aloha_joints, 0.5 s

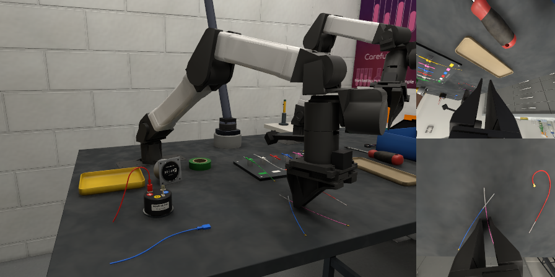R joints 21 54 50 72 90 12, 487 -131 12, 6 2 -100, -15 99 1, 15. L joints -3 6 100 61 61 -67, 398 269 115, 21 -47 -86, 92 38 1, 13. Camera 859 -524 252, -87 45 -22, 46 89 0
[-0.047, 0.111, 1.744, 1.073, 1.068, -1.174, 0.17, 0.358, 0.940, 0.878, 1.256, 1.574, 0.209, 0.20]

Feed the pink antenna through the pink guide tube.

[-0.047, 0.111, 1.744, 1.073, 1.068, -1.174, 0.17, 0.358, 0.947, 0.866, 1.267, 1.584, 0.208, 0.00]
